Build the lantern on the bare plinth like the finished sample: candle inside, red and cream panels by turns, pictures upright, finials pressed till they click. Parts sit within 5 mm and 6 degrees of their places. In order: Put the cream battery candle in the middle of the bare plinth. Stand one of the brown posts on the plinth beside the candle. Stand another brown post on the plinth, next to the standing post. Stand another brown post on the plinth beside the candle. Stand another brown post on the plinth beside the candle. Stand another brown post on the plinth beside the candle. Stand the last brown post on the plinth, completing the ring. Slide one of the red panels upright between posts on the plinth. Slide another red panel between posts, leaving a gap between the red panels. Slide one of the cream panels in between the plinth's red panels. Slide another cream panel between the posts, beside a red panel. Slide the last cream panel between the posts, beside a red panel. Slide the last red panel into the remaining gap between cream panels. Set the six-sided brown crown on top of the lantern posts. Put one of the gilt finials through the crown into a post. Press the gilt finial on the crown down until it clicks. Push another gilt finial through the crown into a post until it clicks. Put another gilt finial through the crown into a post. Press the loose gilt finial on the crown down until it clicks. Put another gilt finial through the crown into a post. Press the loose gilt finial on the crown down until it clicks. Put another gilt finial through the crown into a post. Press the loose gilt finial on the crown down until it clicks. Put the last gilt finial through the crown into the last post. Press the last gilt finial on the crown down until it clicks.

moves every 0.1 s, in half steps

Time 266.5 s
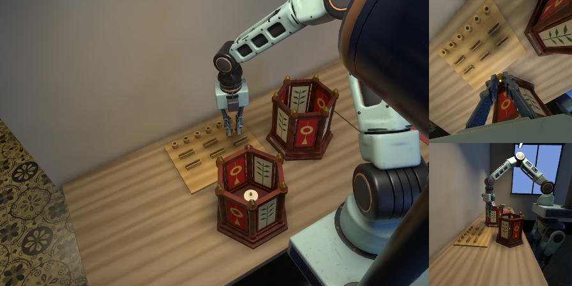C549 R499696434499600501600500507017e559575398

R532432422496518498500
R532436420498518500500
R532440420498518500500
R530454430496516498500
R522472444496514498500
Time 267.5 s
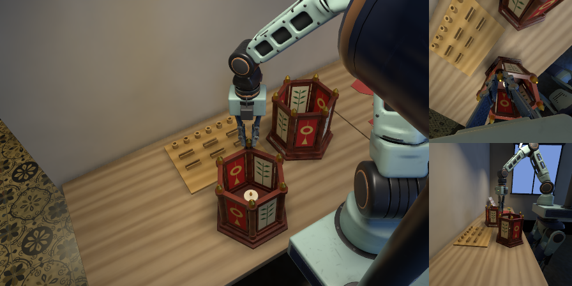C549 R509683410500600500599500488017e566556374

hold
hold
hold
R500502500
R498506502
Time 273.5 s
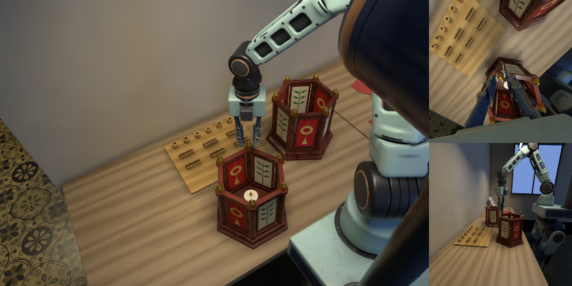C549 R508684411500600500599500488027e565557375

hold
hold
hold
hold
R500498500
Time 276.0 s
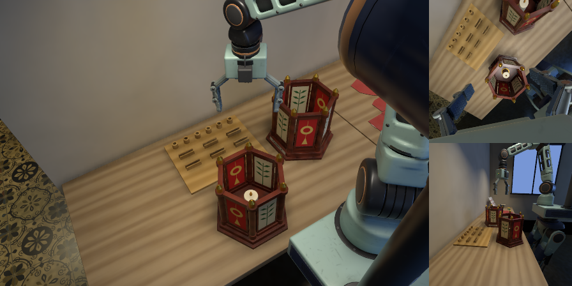C549 R509653411500600500599500488138e568548354

hold
hold
hold
hold
hold
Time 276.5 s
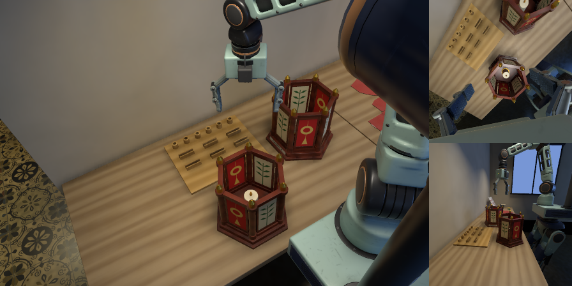C549 R509653411500600500599500488138e567548354

hold
hold
hold
hold
hold
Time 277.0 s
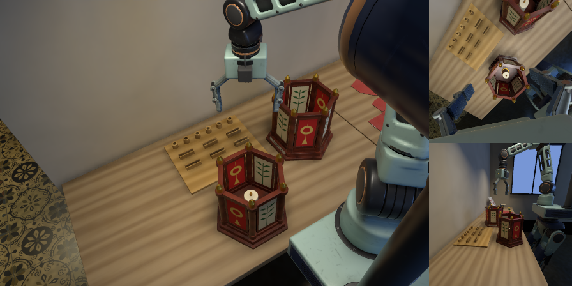C549 R509653411500600500599500488138e567548354

done
